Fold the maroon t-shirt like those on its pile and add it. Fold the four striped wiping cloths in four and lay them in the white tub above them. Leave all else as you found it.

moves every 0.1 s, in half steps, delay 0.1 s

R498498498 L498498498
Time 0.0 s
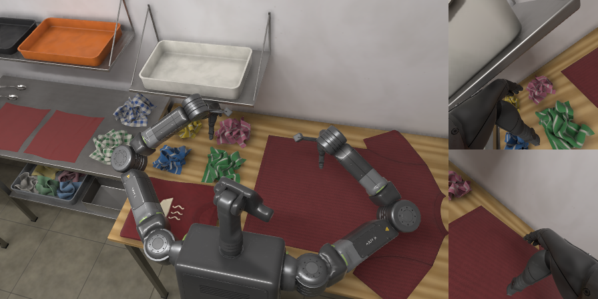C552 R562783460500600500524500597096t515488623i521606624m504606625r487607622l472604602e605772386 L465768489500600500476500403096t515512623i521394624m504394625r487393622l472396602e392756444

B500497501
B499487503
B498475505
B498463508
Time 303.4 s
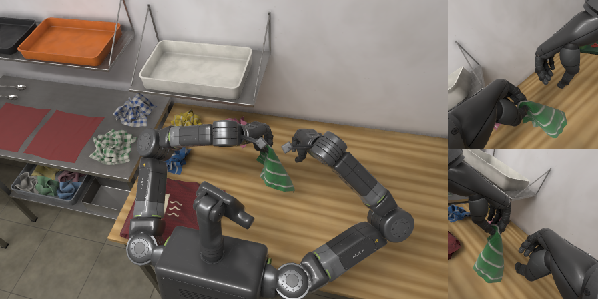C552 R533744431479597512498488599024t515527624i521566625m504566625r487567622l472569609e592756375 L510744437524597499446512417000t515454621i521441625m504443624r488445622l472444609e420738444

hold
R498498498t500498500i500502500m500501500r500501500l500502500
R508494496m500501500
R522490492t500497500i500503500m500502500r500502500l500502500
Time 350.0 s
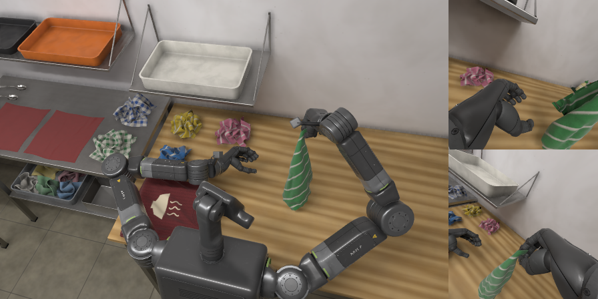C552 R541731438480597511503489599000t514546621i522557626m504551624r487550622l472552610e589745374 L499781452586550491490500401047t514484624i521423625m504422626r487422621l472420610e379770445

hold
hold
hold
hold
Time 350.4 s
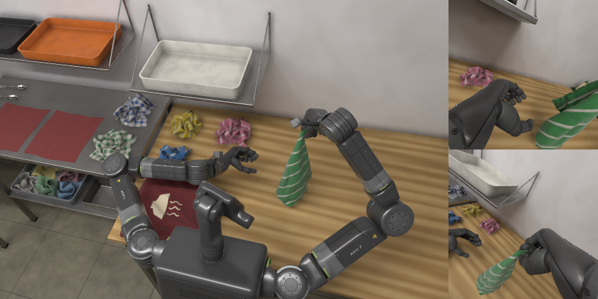C552 R541731438480597511503489599000t514546621i522557626m504551624r487550622l472552610e589745374 L499781452586550491490500401047t514484624i521423625m504422626r487422621l472420610e379770445

hold
hold
hold
hold
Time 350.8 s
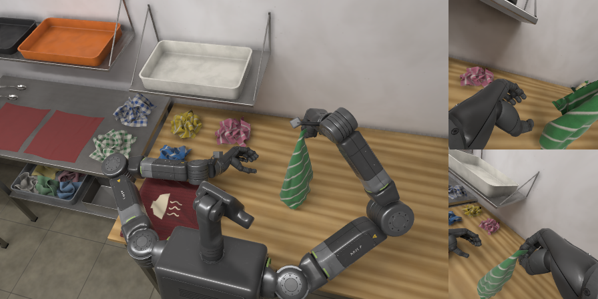C552 R541731438480597511503489599000t514546621i522557626m504551624r487550622l472552610e589745374 L499781452586550491490500401047t514484624i521423625m504422626r487422621l472420610e379770445

hold
hold
hold
hold
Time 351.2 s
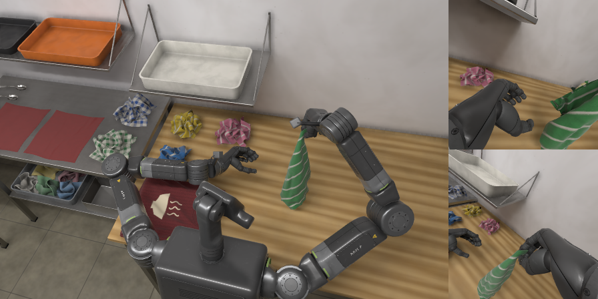C552 R541731438480597511503489599000t514546621i522557626m504551624r487550622l472552610e589745374 L499781452586550491490500401047t514484624i521423625m504422626r487422621l472420610e379770445

hold
hold
hold
hold
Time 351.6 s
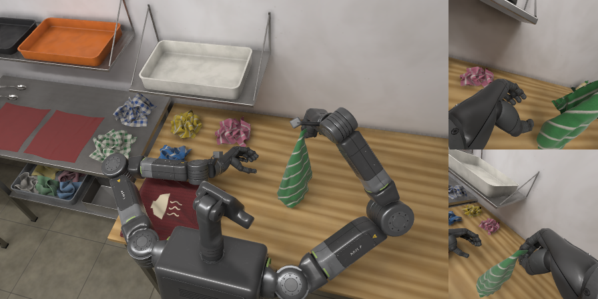C552 R541731438480597511503489599000t514546621i522557626m504551624r487550622l472552610e589745374 L499781452586550491490500401047t514484624i521423625m504422626r487422621l472420610e379770445

hold
hold
hold
hold
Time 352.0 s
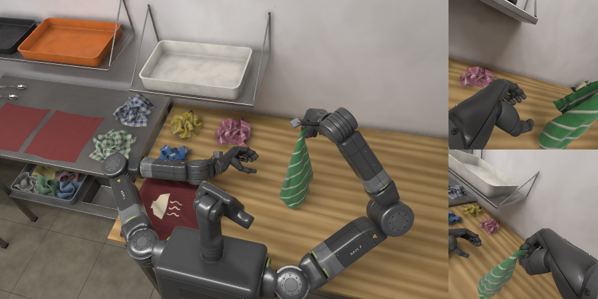C552 R541731438480597511503489599000t514546621i522557626m504551624r487550622l472552610e589745374 L499781452586550491490500401047t514484624i521423625m504422626r487422621l472420610e379770445

hold
hold
hold
hold
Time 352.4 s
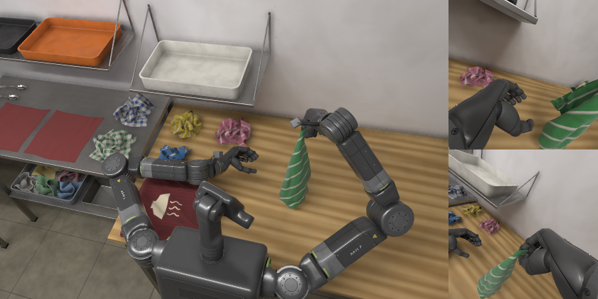C552 R541731438480597511503489599000t514546621i522557626m504551624r487550622l472552610e589745374 L499781452586550491490500401047t514484624i521423625m504422626r487422621l472420610e379770445

hold
hold
hold
hold
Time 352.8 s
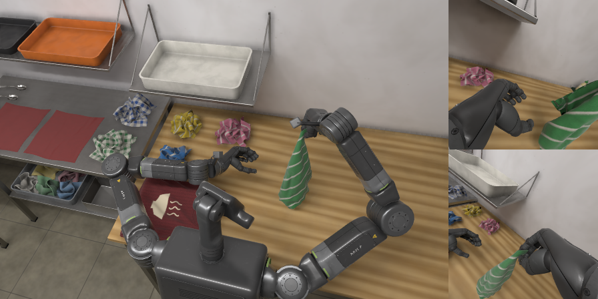C552 R541731438480597511503489599000t514546621i522557626m504551624r487550622l472552610e589745374 L499781452586550491490500401047t514484624i521423625m504422626r487422621l472420610e379770445

hold
hold
hold
hold
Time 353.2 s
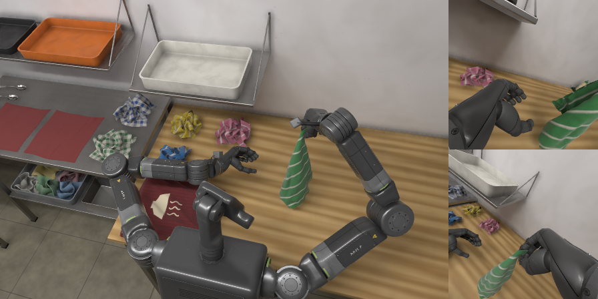C552 R541731438480597511503489599000t514546621i522557626m504551624r487550622l472552610e589745374 L499781452586550491490500401047t514484624i521423625m504422626r487422621l472420610e379770445

R500496498500496500500 L502498498500500498500
R502496498500490500500 L506500498500500496500t501499500
R504496500500484500500 L510502500498500494500
R506498500500478500500 L514502500498502494500i500501500m500501500r500501500l500501500
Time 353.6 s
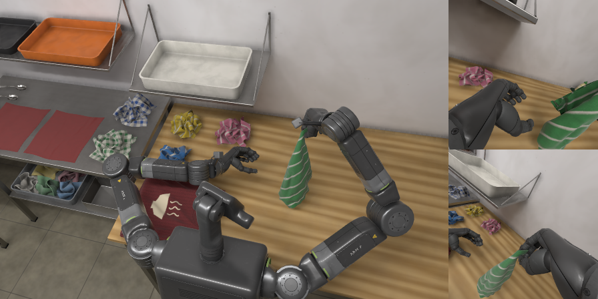C552 R541730439479597510497490599000t514546621i522557626m504551624r487550622l472552610e589746375 L500781452587549491490500401046t515484624i521423625m504422626r487422621l472420610e380771445

R508496500500476500500 L516502500498502492500e506510504
R508496500500476500500 L516504498500502492500t500499500
R508496500500476500500 L514504500500502492500
R506496502500476500500 L514504500498504492500m500501500r500501500l500501500
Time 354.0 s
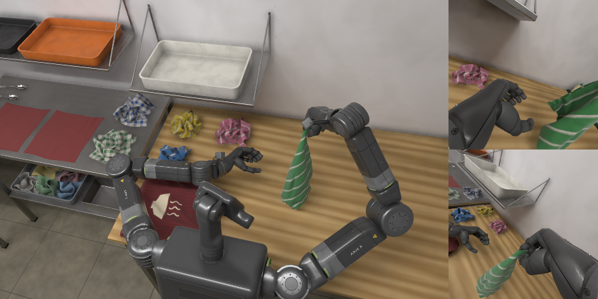C552 R543730439478597506480490598000t514546621i522557626m504551624r487550622l472552610e589747376 L504782452589544489488500401045t515483624i521423625m504423626r487423622l472421610e382773446

R508496502500478500500 L514502502498504492500i500501500
R506496502500478500500 L514502500500502492500
R508496500500476500500 L514504500500502492500t500499500
R508496500500476500500 L514502500498502492500t499500500r500501500l500501500
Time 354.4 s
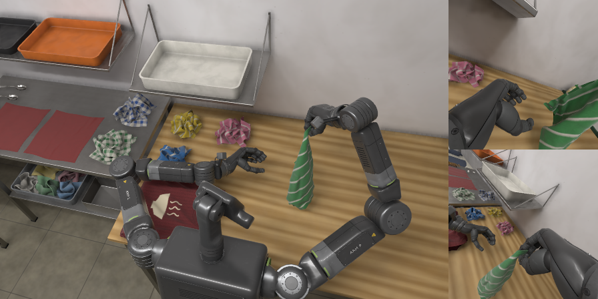C552 R545730439477597502465490593000t514546621i522557626m504551624r487550622l472552610e589748378 L507783452591539487486500401044t515483624i521424625m504424625r487423622l472421610e384777447

R508496500500476500500 L516502500498502492500t500495500i500503500m500502500
R506496502500476500500 L516502500498502492500t500500501i500501500m500501500
R506496502500476500500 L516504500500502492500t500496500i500503500m500502500
R506496502502478500500 L514504500500502492500t500501500i500499500m500501500r500501500l500501500
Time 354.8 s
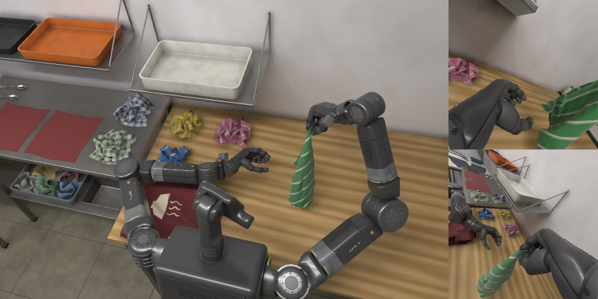C552 R547730440477597498450490586000t514546621i522557626m504551624r487550622l472552610e587749380 L511784453593534485484500401040t515481625i521426625m504425625r487424622l472422609e386781447

R506496500502476500500 L514504500500502492500
R506496500500476500500 L514502498498504492500t500501500i500499500
R506496500500476500500e490492514 L514502500498504492500
R506496500500476498500 L514502500498502492500t500499500i500501500r500501500l500501500
